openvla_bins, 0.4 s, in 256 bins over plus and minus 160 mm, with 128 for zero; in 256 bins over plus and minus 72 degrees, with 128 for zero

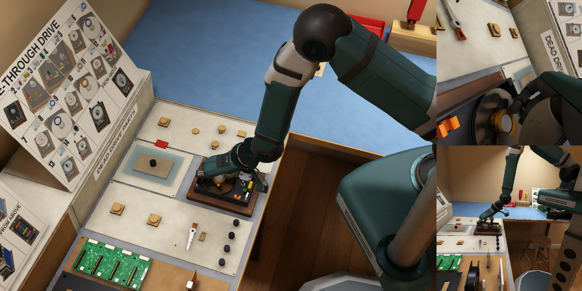R 0 85 1349, 0 35 94, -100 -2 1, 18, tips 16 23 107, 17 69 107, 6 43 71. Base. Camera 1145, 0 -62 -79

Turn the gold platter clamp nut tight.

128 129 128 117 136 139 7 129 130 127 128 126 127 128 128 125 128 128 128
